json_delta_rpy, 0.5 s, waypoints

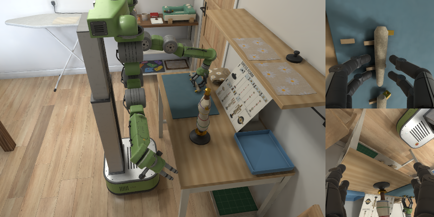R 178 -568 121, 36 37 -86, -64 76 6, 126, tips 18 -74 147, 18 74 147, -18 74 147, -18 -74 147. L 558 166 33, -30 -3 -95, -95 4 30, 35, tips 18 25 147, 18 -25 147, -18 -24 146, -18 25 147. Base. Camera 83 -1189 1049, 12 74 -67, 99 -15 1

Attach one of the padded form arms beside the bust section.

{"right": {"position": {"x": -0.3, "y": -0.3, "z": -0.2}, "index": {"index_x": 0.0, "index_y": -0.1, "index_z": 0.0}, "middle": {"middle_x": 0.0, "middle_y": -0.1, "middle_z": 0.0}, "ring": {"ring_x": 0.0, "ring_y": 0.1, "ring_z": 0.0}}, "left": {"position": {"x": -1.4, "y": -0.9, "z": -2.3}, "rotation": {"roll": -0.1, "pitch": 0.1, "yaw": 0.0}, "grip": 0.19, "thumb": {"thumb_x": 0.0, "thumb_y": -6.0, "thumb_z": 0.0}, "index": {"index_x": 0.0, "index_y": 5.0, "index_z": 0.0}, "middle": {"middle_x": 0.0, "middle_y": 4.1, "middle_z": 1.0}, "ring": {"ring_x": 0.0, "ring_y": -5.0, "ring_z": 0.0}}, "base": {"forward": 0.0, "left": -0.1, "turn_left": 0.0}}
